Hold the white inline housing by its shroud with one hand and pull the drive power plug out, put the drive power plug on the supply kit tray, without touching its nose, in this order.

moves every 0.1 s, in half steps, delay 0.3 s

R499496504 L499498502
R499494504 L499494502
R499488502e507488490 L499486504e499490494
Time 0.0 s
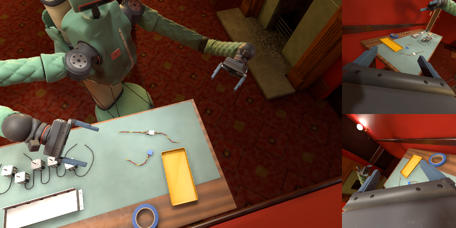C562 R440671305592535484469544416110e274665367 L564707396442515420419502559110e561776533

R499478502e507478490 L499476504e498480496
R499466504e507468490 L499468504e498470496
R499458504e507460490 L498460503e499464494
R498452503e507456490 L499452502e500458493
R498444503e507452490 L499442502e502450491
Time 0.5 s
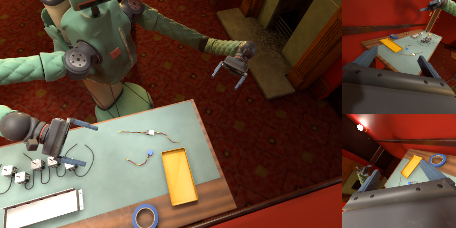C562 R440668305592535484469544416110e274663367 L564703396442515420419502559110e561774533

R499444504e507452490 L500446503e502452494
R500452503e508454489 L499452504e501458496
R500460503e508458489 L499460504e498464496
R499458502e506458489 L499458502e499462494
R498454503e507458490 L499456502e499460494
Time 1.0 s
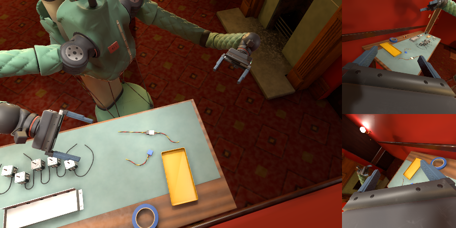C562 R440655306592535484469544416110e274651367 L564690396442515420419502559110e562762532

R498454503e507458490 L498456503e499460494
R499460504e507458490 L499460504e498464496
R499456504e508458489 L499456504e499460494
R499456504e507458490 L500458503e499460494
R498458503e507458490 L499458502e499460494
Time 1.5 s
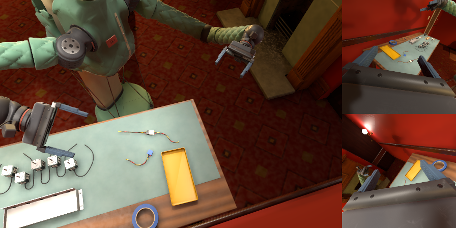C562 R440644305592535484469544416110e274641367 L564680396442515420419502559110e562751532

R498458503e508458489 L498458503e499462494
R499456504e508458489 L499456504e499460494
R499456504e508456489 L499456504e499460494
R499456504e508456489 L499456504e499460494
R498456503e508458489 L498458503e499460494
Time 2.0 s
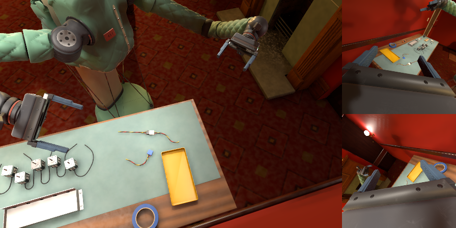C562 R439633305592535484469544416110e274630367 L564669396442515420419502559110e562740532

R498458503e507458488 L499460502e499462494
R500456503e508456489 L500456503e499460492
R500454503e508456489 L499454504e500460493
R499460504e508460489 L499460504e499462494
R499460504e507460488 L498462503e499464494
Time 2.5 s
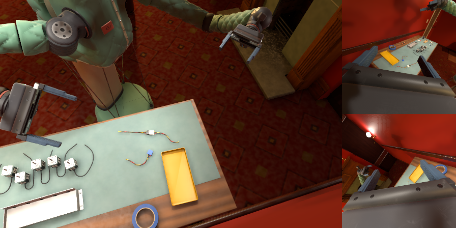C562 R439622305592535484469544416110e274619367 L564658396442515420419502559110e562729532

R498462503e507460488 L498462503e498464493
R498470503e506460489 L498470503e495468496
R499478504e507472488 L500478503e498478496
Re508486489 Le499490494
hold
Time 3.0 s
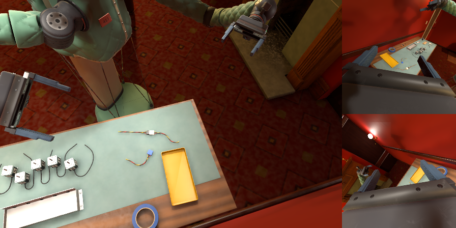C562 R440612305592535484469544416110e274608367 L564648396442515420419502559110e562719532

hold
hold
hold
R505530516496496502460 L473518492503508492460
R515568526492492507460 L450544480506516485460
R523588530490492507460 L439558472508520483460
